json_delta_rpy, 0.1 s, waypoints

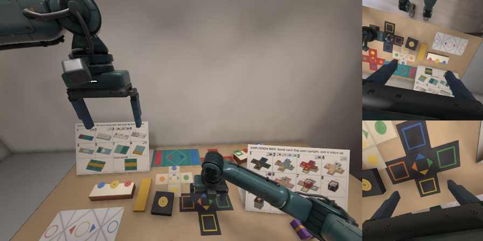R 382 -129 908, 0 -1 -100, -8 -100 1, 110. L 390 146 1276, 0 0 -100, 0 100 0, 110. Base. Camera 119 -6 1433, 86 -6 -50, -6 -100 0

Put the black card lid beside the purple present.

{"right": {"position": {"x": 21.1, "y": 76.4, "z": 0.0}, "rotation": {"roll": 0.4, "pitch": 0.3, "yaw": 0.7}}, "left": {"position": {"x": 0.0, "y": 0.2, "z": -0.3}}, "base": {"forward": 0.4, "left": 0.0, "turn_left": 0.0}}
